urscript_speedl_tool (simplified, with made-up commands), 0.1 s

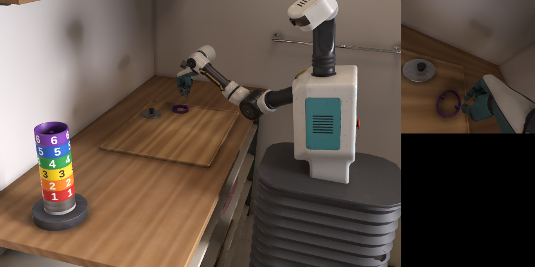R -47 662 1855, 0 100 0, -70 0 71, 1, tips 15 35 124, 16 58 125, 6 44 74, -10 40 66, -21 39 59. Base. Camera 1543, 2 42 91, 100 -4 0

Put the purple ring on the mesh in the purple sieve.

speedl(in_tool([0.000, 0.004, 0.027, 0.00, 0.00, 0.00]), a=5)
rq_move(253)
set_thumb([0.000, 0.000, 0.000])
set_index([0.000, 0.000, 0.000])
set_middle([0.000, 0.000, 0.000])
set_ring([0.000, 0.000, 0.000])
set_little([0.000, 0.000, 0.000])
set_base([0.000, 0.000, 0.00])
